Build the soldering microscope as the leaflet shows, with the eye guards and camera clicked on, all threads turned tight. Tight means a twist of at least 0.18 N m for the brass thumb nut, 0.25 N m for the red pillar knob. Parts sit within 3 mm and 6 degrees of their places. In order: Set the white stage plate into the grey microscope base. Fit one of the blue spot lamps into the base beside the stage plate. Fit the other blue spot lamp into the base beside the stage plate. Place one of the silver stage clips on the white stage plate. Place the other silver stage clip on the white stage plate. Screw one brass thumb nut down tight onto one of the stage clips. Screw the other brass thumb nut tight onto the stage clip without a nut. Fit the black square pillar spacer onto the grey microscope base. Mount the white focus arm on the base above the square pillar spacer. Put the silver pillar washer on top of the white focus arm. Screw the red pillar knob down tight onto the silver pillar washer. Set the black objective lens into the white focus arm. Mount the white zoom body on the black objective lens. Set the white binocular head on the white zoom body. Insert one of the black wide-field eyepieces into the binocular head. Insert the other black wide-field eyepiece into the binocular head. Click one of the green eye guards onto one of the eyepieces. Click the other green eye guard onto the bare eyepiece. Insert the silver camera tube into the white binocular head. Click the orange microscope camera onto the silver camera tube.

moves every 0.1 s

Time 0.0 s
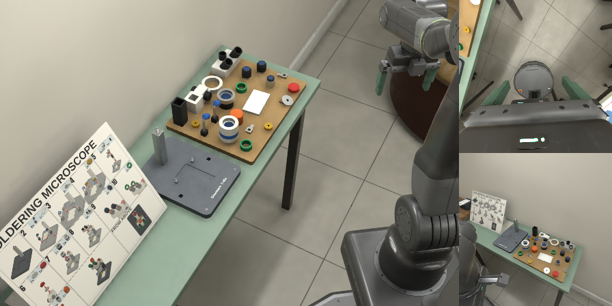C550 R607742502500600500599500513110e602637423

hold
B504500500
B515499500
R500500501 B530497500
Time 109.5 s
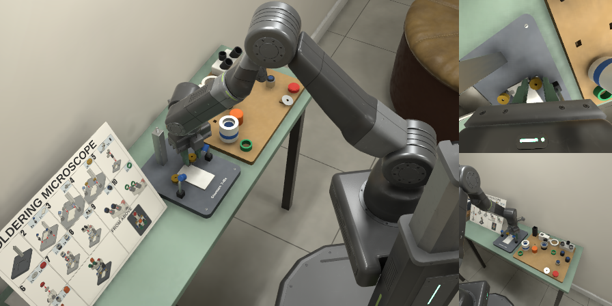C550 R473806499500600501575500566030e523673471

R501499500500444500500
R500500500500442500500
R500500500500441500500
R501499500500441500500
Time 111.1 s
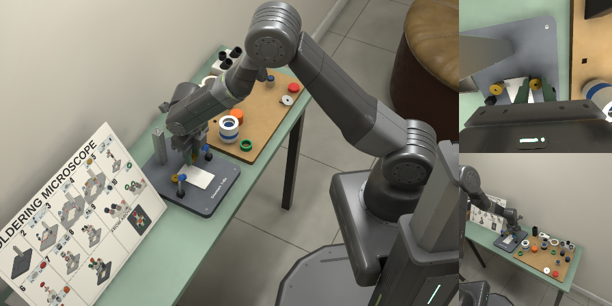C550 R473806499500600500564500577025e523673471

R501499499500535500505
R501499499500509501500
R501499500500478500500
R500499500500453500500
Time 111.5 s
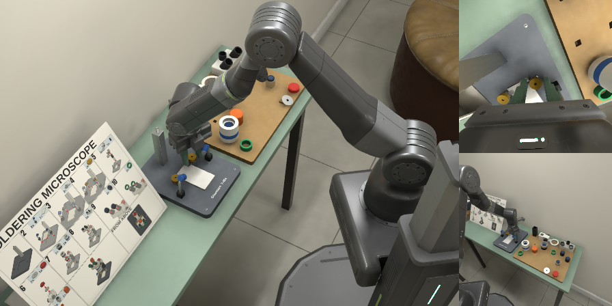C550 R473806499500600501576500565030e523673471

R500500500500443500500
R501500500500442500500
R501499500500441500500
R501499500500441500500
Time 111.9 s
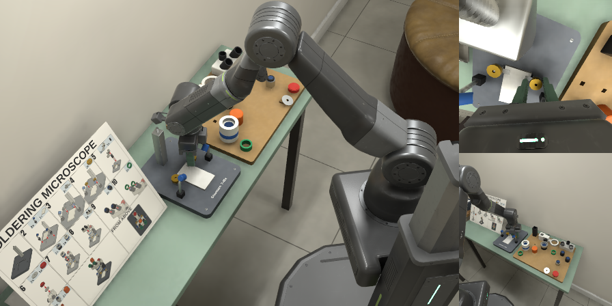C550 R473806499500600500509500600030e523673471

R501499500501442500500
R501500500501446500492
R501499500500465500500
R500499500500487500500
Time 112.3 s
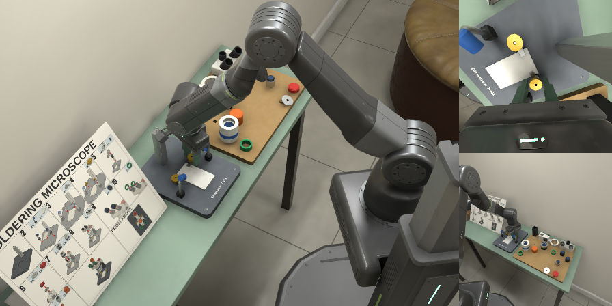C550 R473806499500600500431500573030e523673471

hold
hold
R501500499500500500500
R501500499500500500496
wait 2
R501500499500524500500
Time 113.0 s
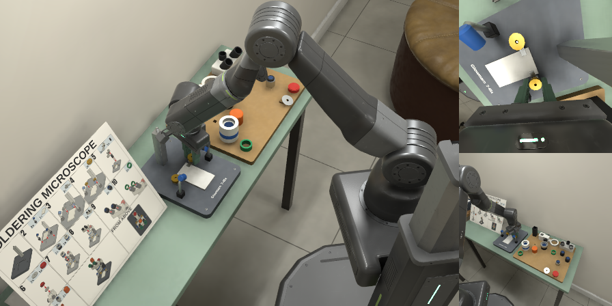C550 R473806499500600500430500571024e523673471

R501500499500549500500
R501500499500558500500
R501500499500559500500
R501500499499559501500
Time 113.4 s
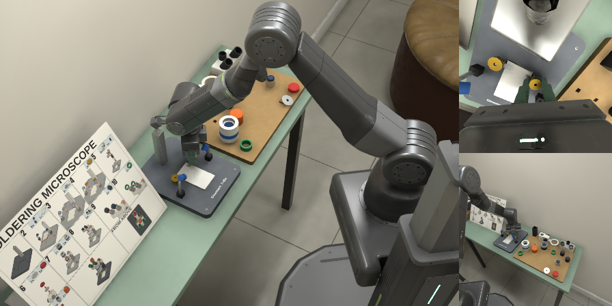C550 R473806499500600501491499600024e523673471

R501500499499559501500
R501499499499560500500
R501499499499555500510
R501499499500535500505
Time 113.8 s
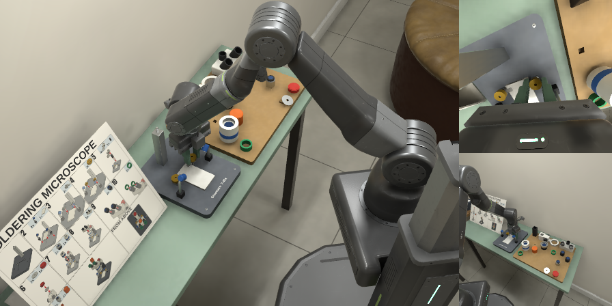C550 R473806499500600500572500570024e523673471

R501499499500509500500
R501499499500478500500
R501500500500453500500
R500500500500443500500
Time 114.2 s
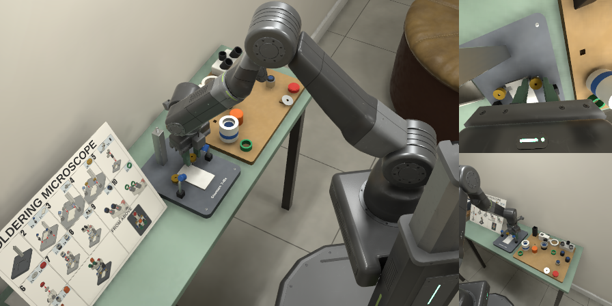C550 R473806499500600501569500573029e523673471

R500499500500442500500
R501499500500442500500
R501499500500441500500
R501499500500441500500
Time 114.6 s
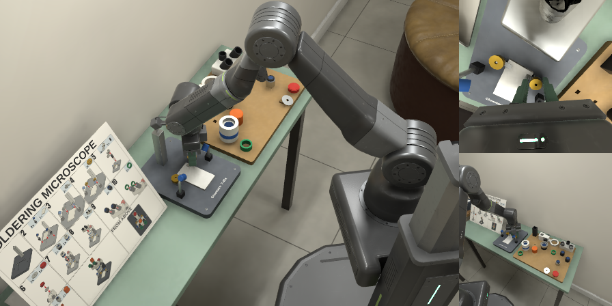C550 R473806499500600500476500597029e523673471

R501499500500446500492
R501499500501466500500
R501500500501491500500
R501500500500522500500
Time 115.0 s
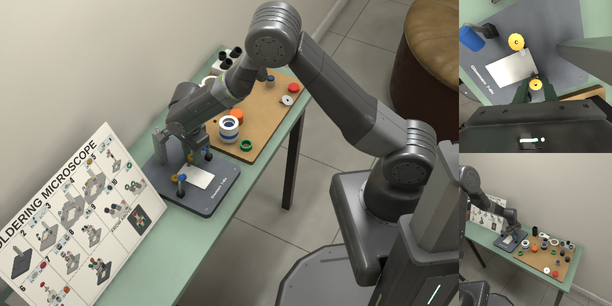C550 R473806499500600501432499573029e523673471

R501499500499546500500
R501499499499556500500
R501499499500558500500
R501499499500559500496
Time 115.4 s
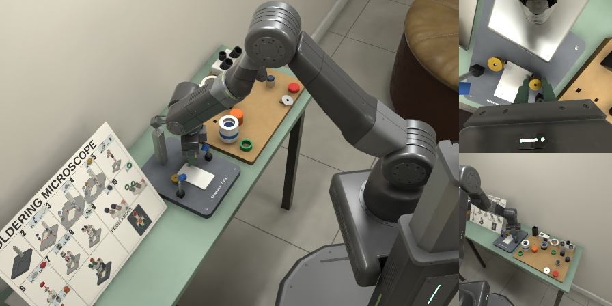C550 R473806499500600500491500600025e523673471

R501499499500559501500
R501499499499559501500
R501499499499555500510
R501499499499534500505
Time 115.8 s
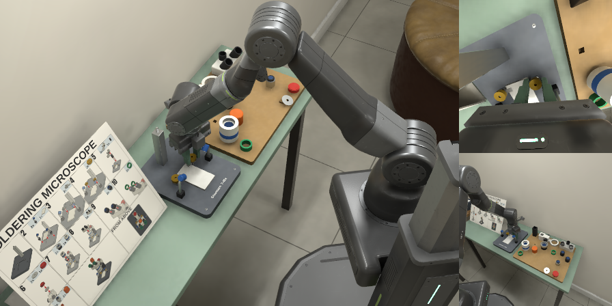C550 R473806499500600500578500562025e523674471

R501499499500509500500
R501499499500478500500
R501499500500453500500
R501499500500443500500
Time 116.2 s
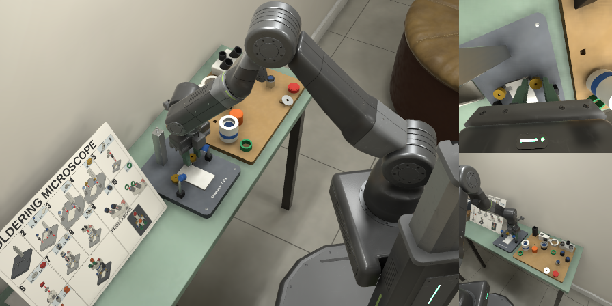C550 R473806499500600500560500580030e523673471

R500499500500442500500
R500500500500442500500
R501500500500441500500
R501499500501441500500
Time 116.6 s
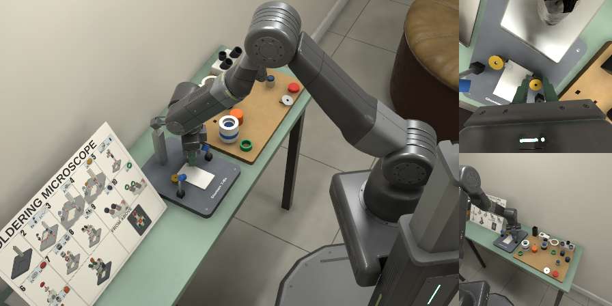C550 R473806499500600500476500597030e523674471

R501499500501446500492
R501499500500466500500
R501499500500487500500
R501499500500497500500
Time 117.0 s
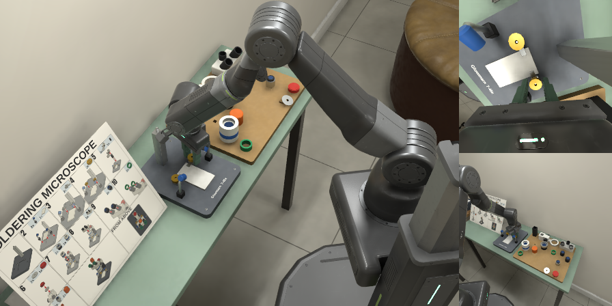C550 R473806499500600500430500572030e523673471

hold
hold
R501500499500500500495
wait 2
R501500499500525500500
R501500499500550500500
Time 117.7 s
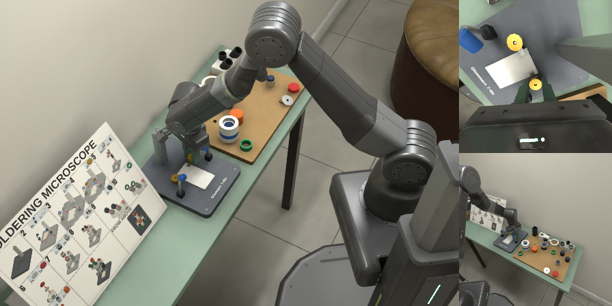C550 R473806499500600500433500574025e523673471

R501500499500558500500
R501500499500559501500
R501500499500559501500
R501499499499559500500
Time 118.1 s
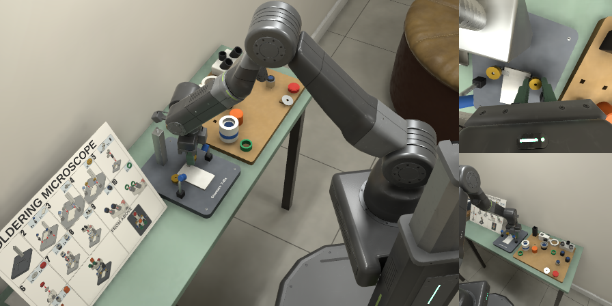C550 R473806499500600501514499599025e523673471

R501499499499559500500
R501499499499555501510
R501499499500534501505
R501499499500509500500
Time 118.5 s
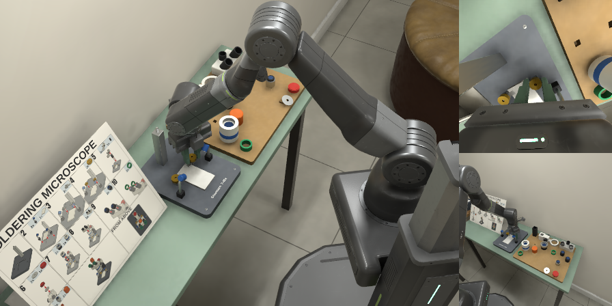C550 R473806499500600501583500555025e523673471

R501499499500478500500
R500499500500454500500
R500500500500443500500
R501500500500441500500
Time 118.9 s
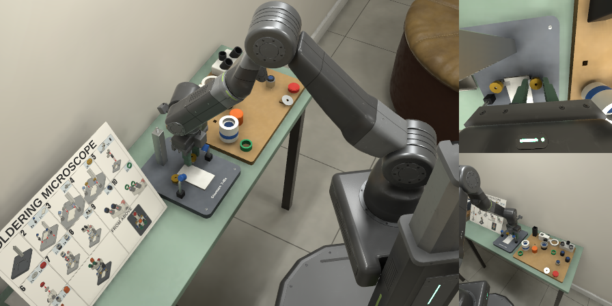C550 R473806499500600500541500591030e523673471

R501499500500442500500
R501499500500442500500
R501499500501441500500
R501499500501445500492
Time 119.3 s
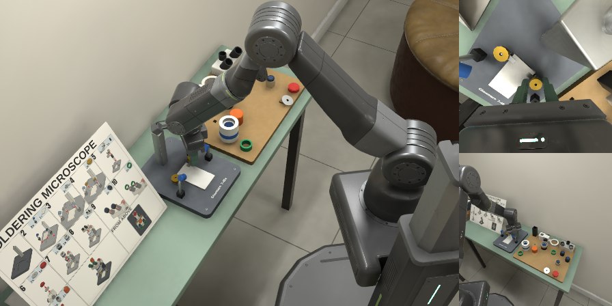C550 R473806499500600500465500594030e523673471

R500499500500466500500
R500500500500491500500
R501500500500522500500
R501500500500547500500
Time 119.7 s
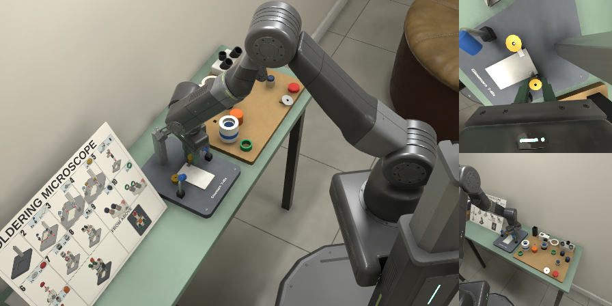C550 R473806499500600500442500581025e523673471

R501500500500557500496
R501500499500558500500
R501500499500558500500
R501500499499559501500
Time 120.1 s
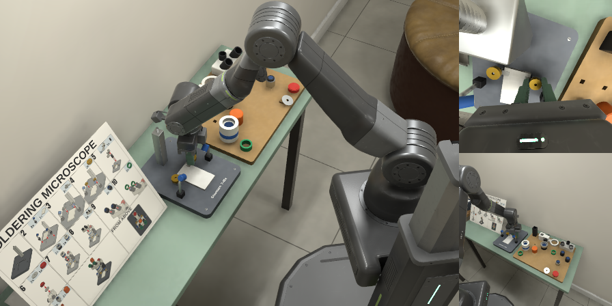C550 R473806499500600501525499597024e523674471

R501500499499559501500
R501500499499554500510
R501500499499534500505
R501500499500509500500
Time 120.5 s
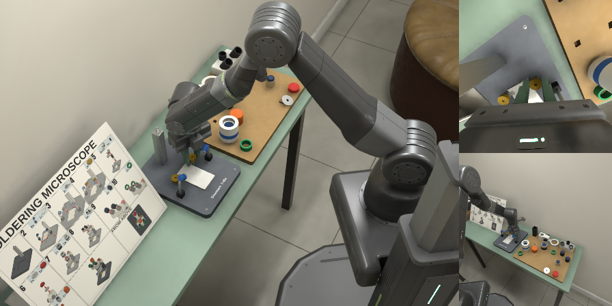C550 R473806499500600500583500555024e523674471

R501499499500478500500
R501499499500454500500
R501499500500444500500
R501500500500441500500
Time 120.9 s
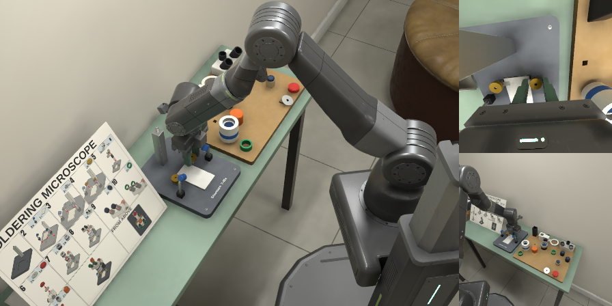C550 R473806499500600500541500591029e523673471

R501499500500441500500
R501499500500442500500
R500499500500442500500
R500500500500445500492
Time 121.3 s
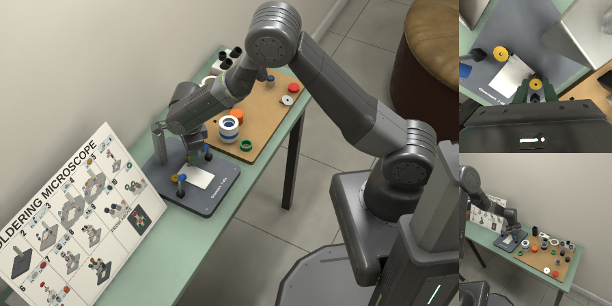C550 R473806499500600500455500589029e523673471

R501500500501465500500
R501499500501487500500
hold
hold
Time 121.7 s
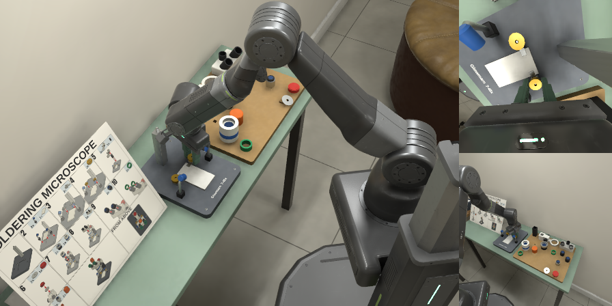C550 R473806499500600501430500571025e523674471

hold
R501499499500500500496
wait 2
R501499499500525500500
R501499499499549501500
R501499499499558501500
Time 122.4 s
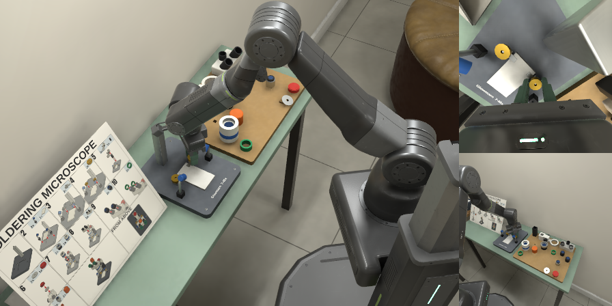C550 R473806499499600500469500595025e523674471

R501499499500559500500
R501499499500559500500
R501499499499559501500
R501499499499558501500
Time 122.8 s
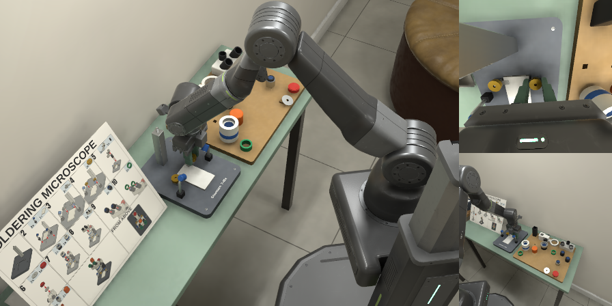C550 R473806499499600501555500583025e523673471

R501499499499554500510
R501498499499535500505
R501498499500509500500
R501499499500478500500
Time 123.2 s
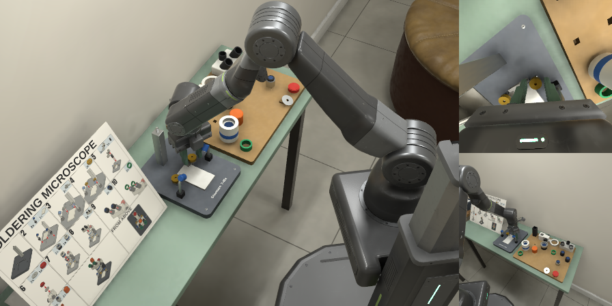C550 R473806499500600501581500559033e523673471

R501500500500454500500
R500499500500443500500
R501499500500441500500
R501499500500441500500
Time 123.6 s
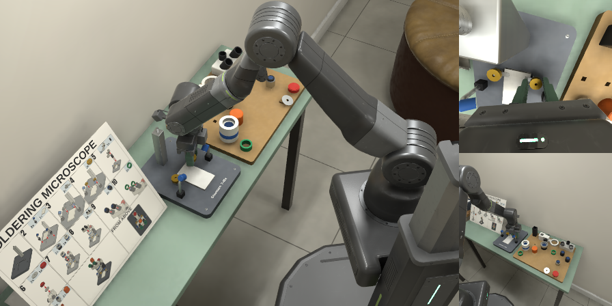C550 R473806499500600500509500600030e523673471

R501499500500442500500
R500499500501442500500
R501500500501445500492
R501500500500465500500
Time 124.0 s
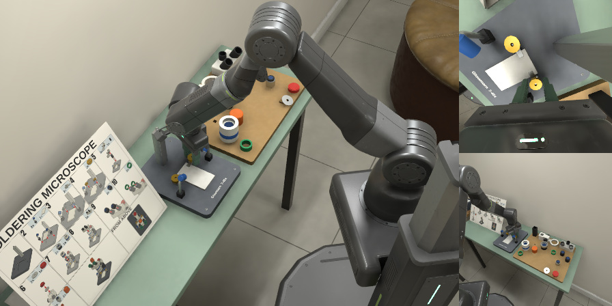C550 R473806499500600500433500574030e523673471

R501499500500491500500
R501499500500522500500
R501499499500547500500
R501499499500557500500
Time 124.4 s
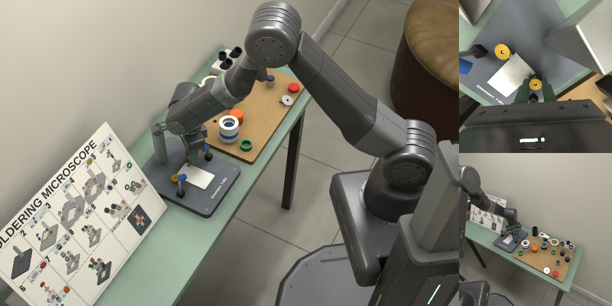C550 R473806499500600500470499595025e523673471

R501499499499558500500
R501499499499559501495
R501499499500559500500
R501499499500559500500
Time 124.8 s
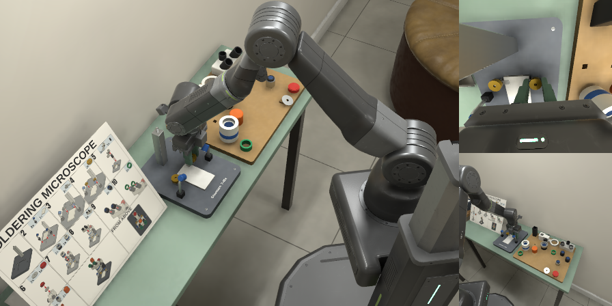C550 R473806499500600500555500583025e523673471

R501499499500555500510
R501499499500534501505
R501499499500508501500
R501499499500478500500
